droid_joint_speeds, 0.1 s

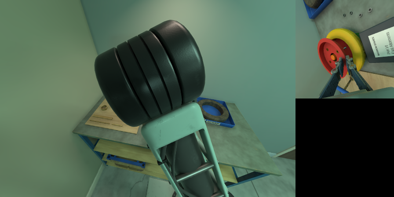R joints -73 27 -50 132 -5 -3 129, 506 164 1043, 61 -2 -79, -79 1 -61, 10. Torso joints 449. Base. Camera 3 151 1593, 74 14 -65, 19 -98 0

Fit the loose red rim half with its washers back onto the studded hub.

[0.11, 0.15, 0.15, 0.02, 0.06, -0.16, 0.04, 1.00, 0.000, 0.000, 0.000, 0.00]
